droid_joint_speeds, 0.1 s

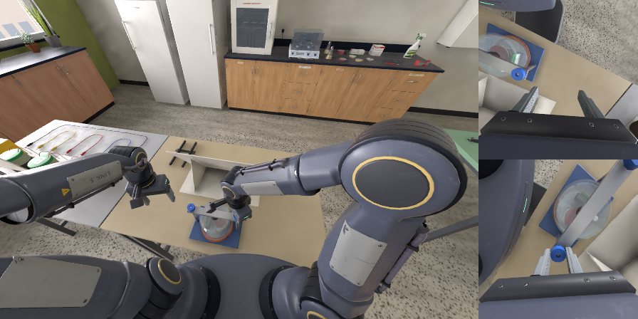R joints -50 31 -5 119 -16 46 117, 293 13 158, 0 0 -100, 86 51 0, 29. L joints 46 0 38 122 157 -58 -166, 325 296 211, 0 0 -100, -17 99 0, 80. Torso joints 591. Base. Head 1 48. Camera 51 3 743, 67 1 -74, 2 -100 0

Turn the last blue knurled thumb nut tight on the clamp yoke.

[0.00, 0.00, 0.00, 0.00, 0.00, 0.00, 0.00, 0.66, 0.00, 0.00, 0.00, 0.00, 0.00, 0.00, 0.00, 0.27, 0.000, 0.000, 0.000, 0.00, 0.00, 0.00]
